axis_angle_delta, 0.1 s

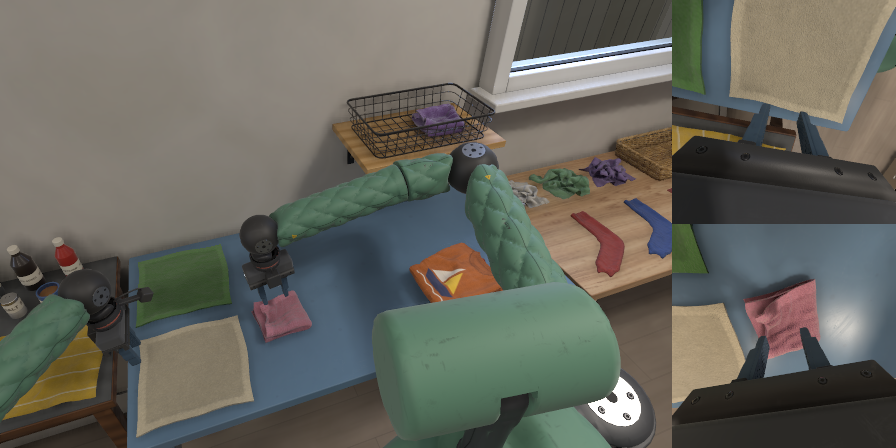R 667 84 877, 1 -6 -100, 5 -100 6, 44. L 630 418 883, 0 -14 -99, -100 5 0, 39. Base. Camera -73 221 1714, 71 -29 -64, -39 -92 -1

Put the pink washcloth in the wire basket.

right position: 0.3 -2.3 -0.4; rotation: 1.00 0.07 -0.01 4.3
left position: 0.0 0.0 0.0
base: 0.0 0.0 0.0
